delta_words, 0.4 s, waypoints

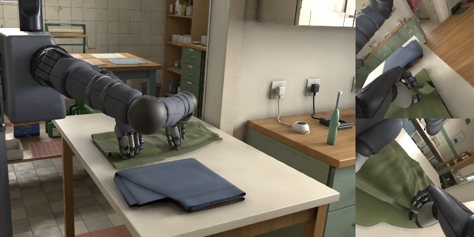R 13 478 1309, 16 98 15, -41 -7 91, 17, tips 16 33 123, 21 64 125, 4 66 125, -13 65 122, -28 66 109. L -153 479 1204, 3 100 -6, -47 7 88, 17, tips 15 -33 123, 21 -64 125, 4 -66 125, -13 -65 121, -28 -67 110. Base. Camera 502, 1 28 96, 100 -5 0

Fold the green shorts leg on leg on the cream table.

R right 0 close 14t500505498i500495499m500496499r500498500l500497500 L down 1 close 14t501494498i500504499m500504500r500503500l500503499 B500500500
